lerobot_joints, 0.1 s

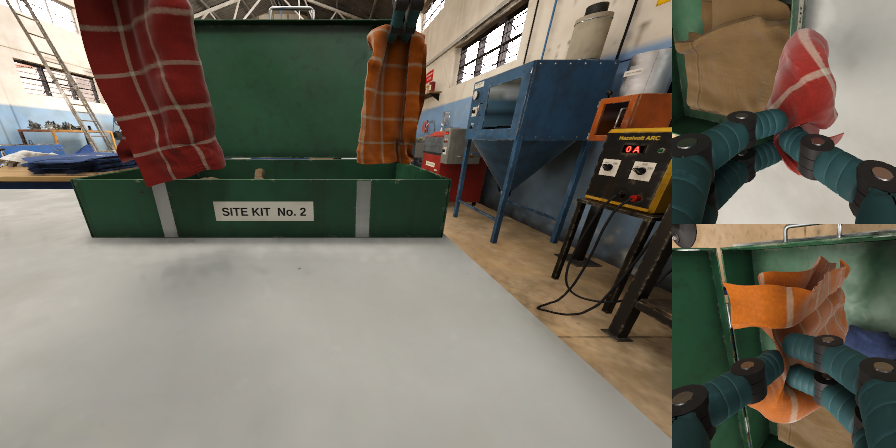R joints 135 49 -72 66 85 -91 -133, 684 -108 341, 46 1 -89, -89 0 -46, 0, tips 0 -7 144, 12 7 145, -12 8 146. L joints 137 78 -67 101 -76 105 -123, 511 225 362, 30 1 -95, -95 -1 -30, 0, tips 0 6 143, 12 -6 145, -12 -7 146. Torso joints 369. Base. Head 0 20. Camera 186 0 171, 94 0 -34, 0 -100 0
{"right_j1.pos": 135.2, "right_j2.pos": 48.9, "right_j3.pos": -72.1, "right_j4.pos": 66.4, "right_j5.pos": 84.7, "right_j6.pos": -91.0, "right_j7.pos": -132.9, "right_grip.pos": 0, "right_thumb_x.pos": 0.0, "right_thumb_y.pos": -7.4, "right_thumb_z.pos": 143.7, "right_index_x.pos": 11.5, "right_index_y.pos": 7.5, "right_index_z.pos": 145.3, "right_middle_x.pos": -11.5, "right_middle_y.pos": 7.9, "right_middle_z.pos": 145.6, "left_j1.pos": 137.0, "left_j2.pos": 77.5, "left_j3.pos": -67.0, "left_j4.pos": 100.5, "left_j5.pos": -76.4, "left_j6.pos": 105.2, "left_j7.pos": -122.9, "left_grip.pos": 0, "left_thumb_x.pos": 0.0, "left_thumb_y.pos": 5.6, "left_thumb_z.pos": 143.5, "left_index_x.pos": 11.5, "left_index_y.pos": -6.3, "left_index_z.pos": 145.4, "left_middle_x.pos": -11.5, "left_middle_y.pos": -7.3, "left_middle_z.pos": 145.9, "t1.pos": 368.7, "forward.pos": 0.0, "left.pos": 0.0, "turn_left.pos": 0.0, "pan.pos": -0.1, "tilt.pos": 20.0}

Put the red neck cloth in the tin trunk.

{"right_j1.pos": 133.7, "right_j2.pos": 47.2, "right_j3.pos": -72.5, "right_j4.pos": 63.1, "right_j5.pos": 82.4, "right_j6.pos": -88.0, "right_j7.pos": -134.6, "right_grip.pos": 0, "right_thumb_x.pos": 0.0, "right_thumb_y.pos": 1.2, "right_thumb_z.pos": 139.7, "right_index_x.pos": 11.5, "right_index_y.pos": 0.9, "right_index_z.pos": 142.8, "right_middle_x.pos": -11.5, "right_middle_y.pos": 0.3, "right_middle_z.pos": 142.6, "left_j1.pos": 137.0, "left_j2.pos": 77.5, "left_j3.pos": -67.0, "left_j4.pos": 100.5, "left_j5.pos": -76.3, "left_j6.pos": 105.2, "left_j7.pos": -122.9, "left_grip.pos": 0, "left_thumb_x.pos": 0.0, "left_thumb_y.pos": -3.0, "left_thumb_z.pos": 139.4, "left_index_x.pos": 11.5, "left_index_y.pos": 0.1, "left_index_z.pos": 143.1, "left_middle_x.pos": -11.5, "left_middle_y.pos": 0.7, "left_middle_z.pos": 142.6, "t1.pos": 368.7, "forward.pos": 0.1, "left.pos": -0.2, "turn_left.pos": 0.0, "pan.pos": -0.2, "tilt.pos": 20.1}
